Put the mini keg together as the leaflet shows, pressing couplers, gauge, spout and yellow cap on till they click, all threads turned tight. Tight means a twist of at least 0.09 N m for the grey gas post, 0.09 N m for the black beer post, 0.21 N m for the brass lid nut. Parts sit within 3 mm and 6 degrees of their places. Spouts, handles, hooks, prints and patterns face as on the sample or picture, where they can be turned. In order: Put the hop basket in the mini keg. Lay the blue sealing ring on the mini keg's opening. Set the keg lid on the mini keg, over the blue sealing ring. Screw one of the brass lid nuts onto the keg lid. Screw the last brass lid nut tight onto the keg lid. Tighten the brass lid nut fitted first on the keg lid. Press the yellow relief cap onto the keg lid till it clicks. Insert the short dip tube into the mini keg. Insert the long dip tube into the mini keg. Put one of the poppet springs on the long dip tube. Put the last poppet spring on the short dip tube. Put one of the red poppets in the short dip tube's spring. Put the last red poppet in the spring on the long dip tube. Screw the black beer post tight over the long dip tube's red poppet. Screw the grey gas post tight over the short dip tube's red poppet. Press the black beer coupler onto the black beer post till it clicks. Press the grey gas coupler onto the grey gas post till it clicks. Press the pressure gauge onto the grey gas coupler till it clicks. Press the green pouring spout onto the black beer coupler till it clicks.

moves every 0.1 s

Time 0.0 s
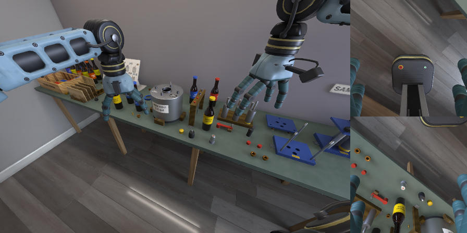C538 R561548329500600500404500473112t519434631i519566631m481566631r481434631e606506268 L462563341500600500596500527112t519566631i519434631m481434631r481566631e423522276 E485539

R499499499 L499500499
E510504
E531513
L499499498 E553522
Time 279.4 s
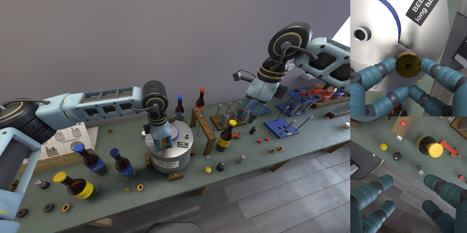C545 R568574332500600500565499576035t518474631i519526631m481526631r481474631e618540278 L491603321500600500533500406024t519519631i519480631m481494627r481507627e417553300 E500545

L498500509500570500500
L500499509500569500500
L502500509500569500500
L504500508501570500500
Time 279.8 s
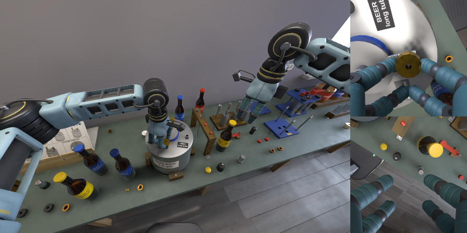C545 R568574332500600500565499576035t518474631i519526631m481526631r481474631e618540278 L491603324500600499454500411024t519519631i519480631m481494627r481507627e418553301 E500545

L506499507501570500500
L506499505500558500500
L504500502500536500500
hold
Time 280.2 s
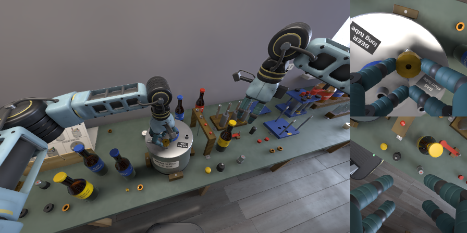C545 R568574332500600500565499576035t518474631i519526631m481526631r481474631e618540278 L493603326500600500412500453024t519519631i519480631m481494627r481507627e421553302 E500545

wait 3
Lt500492497i500514495m500504498r500496498
Lt500497500i500505499m500501500r500499500
Lt500501500i500499500m500499500r500501500
Lt500503500i500497500m500497500r500503500
Lt500505500i500495500m500495500r500505500
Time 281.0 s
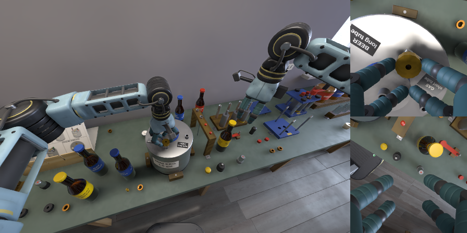C545 R568574332500600501565499576035t518474631i519526631m481526631r481474631e618540278 L493604326500600500411500455029t518522631i519477631m481492627r481509628e421553302 E500545

Lt500507500i500494500m500487502r500513502
Lt500503500i500497500m500486503r500514503
Lm500488503r500512503
Li500501500m500492502
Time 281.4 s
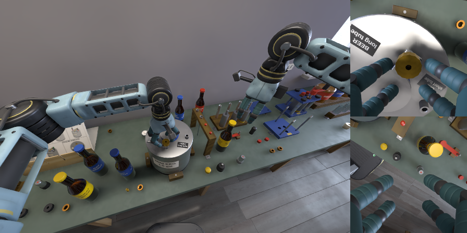C545 R568574332500600500565499576035t518474631i519526631m481526631r481474631e618540278 L493604326500600500411500455037t518526631i519473632m481478630r481522631e421553302 E500545

L499499499500498500500r500504501
L498499499500495500500
L498499498500489500500
L497499497500480500500m500499500r500501500
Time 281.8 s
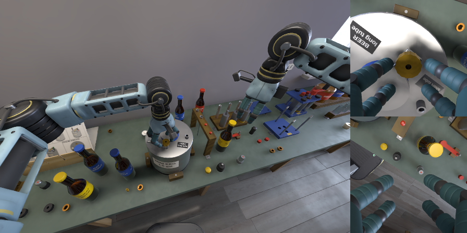C545 R568574332500600500565499576035t518474631i519526631m481526631r481474631e618540278 L493603326500600500413500450036t518526631i519474632m481475631r481525631e420553302 E500545

L495499495500463500500
L493500493500446500500
L493500490500434500500
L495500489500429500500e493498498
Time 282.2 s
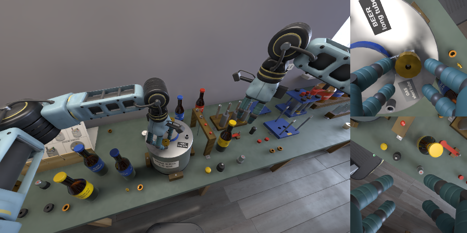C545 R568574332500600500565499576035t518474631i519526631m481526631r481474631e618540278 L491603324500600500461500408036t518526631i519474632m481475631r481525631e419553301 E500545

L497499488500427500500e496497498
L500499488500427500500e498497499
L502499488500427500500
L504500489500427500500
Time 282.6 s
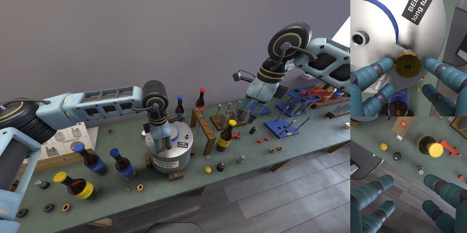C545 R568574332500600500565499576035t518474631i519526631m481526631r481474631e618540278 L491603320500600500545500411036t518526631i519474632m481475631r481525631e417552301 E500545

L506500490500427500500
L508500492500427500500
L509500494500427500500
L510499496500427500500
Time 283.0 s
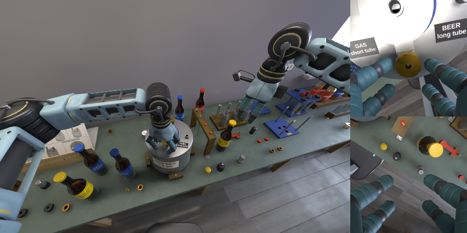C545 R568574332500600500565499576035t518474631i519526631m481526631r481474631e618540278 L494603318500600500597500475036t518526631i519474632m481475631r481525631e419553301 E500545

L510499498500427500500
L510499501500427500500e512496504
L510500503500427500500
L509500505500427500500
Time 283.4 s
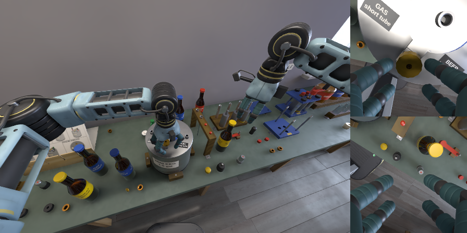C545 R568574332500600501565499576035t518474631i519526631m481526631r481474631e618540278 L498603319500600500582500558036t518526631i519474632m481475631r481525631e422552303 E500545

L507500507500427500500
L505499508500427500500
L503499509500428500500
L501499510501428500500
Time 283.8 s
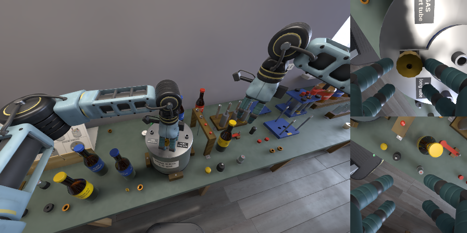C545 R568574332500600501565499576035t518474631i519526631m481526631r481474631e618540278 L500603322500600499510501600036t518526631i519474632m481475631r481525631e425552303 E500545

L498500510501427500500
L496500510500427500500
L493500509500427500500
L491499507500427500500
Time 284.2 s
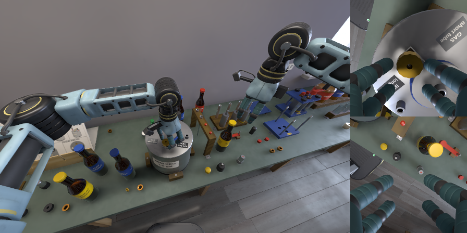C545 R568574332500600501565499576035t518474631i519526631m481526631r481474631e618540278 L498603326500600500431500572036t518526631i519474632m481475631r481525631e425551303 E500545

L490499505500427500500
L489499503500431500500e491497497
L492500502500449500500e494497498
L495500500500470500500
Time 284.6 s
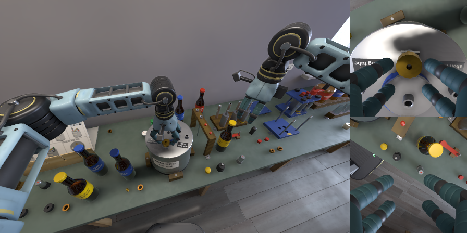C545 R568574332500600501565499576035t518474631i519526631m481526631r481474631e618540278 L496604327500600500400500508036t518526631i519474632m481475631r481525631e423551303 E500545

hold
L498499499
hold
L499499499
hold
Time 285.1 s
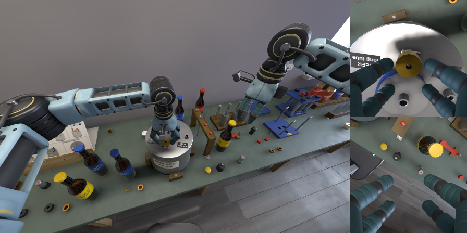C545 R568574332500600500565499576035t518474631i519526631m481526631r481474631e618540278 L495604327500600500400500502036t518526631i519474632m481475631r481525631e423551303 E500545

hold
Lt500488500i500512499m500511500r500489500
hold
Lt500498499i500505499m500503499r500496499
Lt500497498i500507497m500505498r500495498
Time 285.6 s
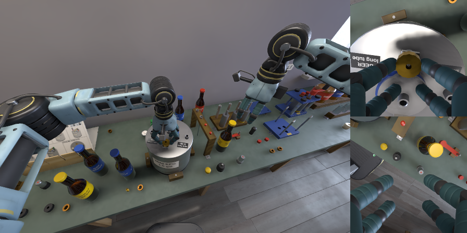C545 R568574332500600500565499576035t518474631i519526631m481526631r481474631e618540278 L495604327500600500400500502024t518520632i519480632m481483631r481517631e423551303 E500545

Lt500493496i500514494m500510495r500490495
Lt500490497i500516494m500512495r500488495
L499499499500501500500t500489497i500517494m500511496r500489496
L500499499500504500500m500506498r500494498
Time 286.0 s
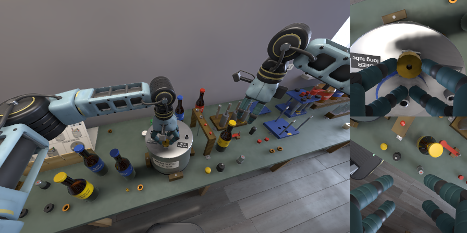C545 R568574332500600500565499576035t518474631i519526631m481526631r481474631e618540278 L495604327500600500400500502023t518520630i519481631m481493626r481507626e423551303 E500545

L502499499500518500500
L505499498501538500500
L507499496501556500500
L508499494500565500500
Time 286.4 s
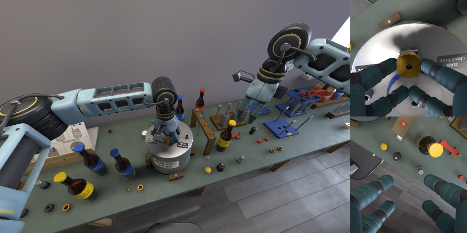C545 R568574332500600501565499576035t518474631i519526631m481526631r481474631e618540278 L497604327500600500404500529023t518520631i519481631m481493626r481507627e424551303 E500545

L508500492500568500500
L506500491500569500500
L504499489500570500500
L502499488500570500500
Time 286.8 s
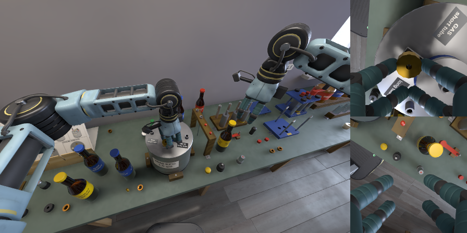C545 R568574332500600500565499576035t518474631i519526631m481526631r481474631e618540278 L499604324500600500463500593023t518520631i519481631m481493626r481507627e426552304 E500545

L500499488500570500500
L498499488500569500500
L496499489500569500500
L494500489500569500500
